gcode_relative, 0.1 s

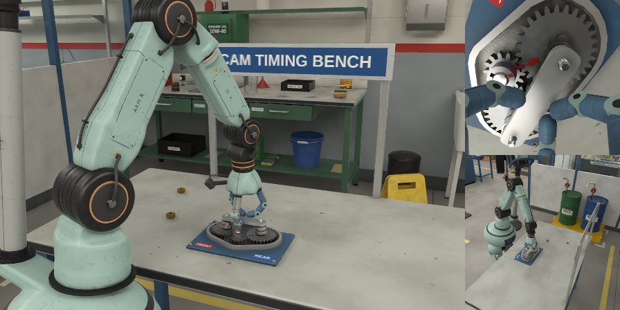R 397 -57 57, 5 2 -100, 97 22 5, 21, tips 0 -27 133, 10 11 129, -9 11 129. Base. Camera -507 -695 581, 77 57 -29, 59 -80 -2

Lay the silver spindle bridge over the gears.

G91 G1 X0.0 Y0.0 Z0.0 A0.0 B0.0 C0.0 S5.9
M100 (thumb) 0.0 -6.0 3.0
M100 (index) 2.0 3.0 2.0
M100 (middle) 0.0 4.0 2.0
